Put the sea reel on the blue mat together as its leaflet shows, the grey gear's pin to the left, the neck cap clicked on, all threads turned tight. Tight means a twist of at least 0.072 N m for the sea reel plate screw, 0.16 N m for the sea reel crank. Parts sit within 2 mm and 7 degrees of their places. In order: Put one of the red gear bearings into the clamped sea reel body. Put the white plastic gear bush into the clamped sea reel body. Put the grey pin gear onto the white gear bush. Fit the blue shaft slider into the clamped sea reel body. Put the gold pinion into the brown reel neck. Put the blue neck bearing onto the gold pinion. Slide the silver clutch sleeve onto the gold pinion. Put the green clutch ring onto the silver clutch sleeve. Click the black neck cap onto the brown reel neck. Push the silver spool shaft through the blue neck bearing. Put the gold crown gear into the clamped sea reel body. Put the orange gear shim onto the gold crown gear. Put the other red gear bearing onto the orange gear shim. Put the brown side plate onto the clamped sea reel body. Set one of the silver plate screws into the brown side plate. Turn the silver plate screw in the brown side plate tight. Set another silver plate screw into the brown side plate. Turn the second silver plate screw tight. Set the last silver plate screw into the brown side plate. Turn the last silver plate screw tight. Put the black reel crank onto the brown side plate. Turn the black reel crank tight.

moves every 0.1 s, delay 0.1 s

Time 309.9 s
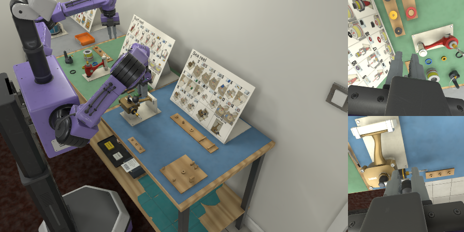C542 R464716529500600500561500421035e462632448 L415700634501600500402500481015e337663607

R496474453500500500512e496487449
R489476441e493489438
R488477438e489492435
R490479447
R494482460
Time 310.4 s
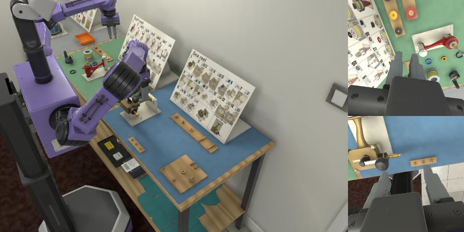C542 R461704507500600501561501421060e459629422 L415700633500600500402500481015e337663607

R497490478
R499496490
hold
hold
hold
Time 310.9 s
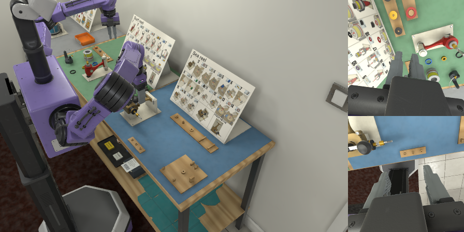C542 R460700499500600500561500421060e457628416 L415700634500600500402500481015e337663607

hold
hold
hold
hold
hold
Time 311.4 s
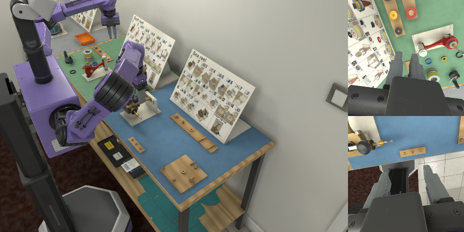C542 R460700499500600500561500421060e457628416 L415700634500600500402500481015e337663607

hold
hold
hold
hold
hold
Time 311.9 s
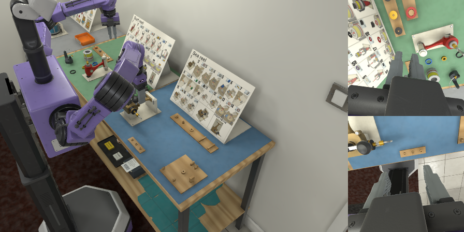C542 R460700499500600500561500421060e457628416 L415700634500600500402500481015e337663607

done
